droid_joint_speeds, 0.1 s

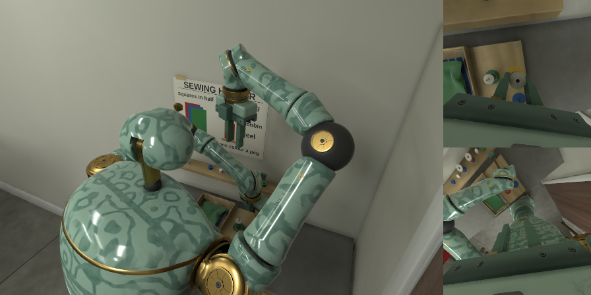R joints 146 14 -87 89 -88 130 -137, 316 -18 1354, 0 0 -100, -13 -99 0, 30. L joints 99 9 -112 95 92 -79 112, 493 -5 939, 34 -1 -94, -6 -100 -1, 30. Torso joints 358. Base. Camera -196 -446 1749, 62 58 -53, 68 -73 1

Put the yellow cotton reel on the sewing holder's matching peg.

[0.00, 0.00, 0.00, 0.00, 0.00, 0.00, 0.00, 0.73, -0.06, -0.01, -0.02, -0.05, -0.07, 0.04, -0.02, 0.75, 0.000, 0.000, 0.000, 0.00]
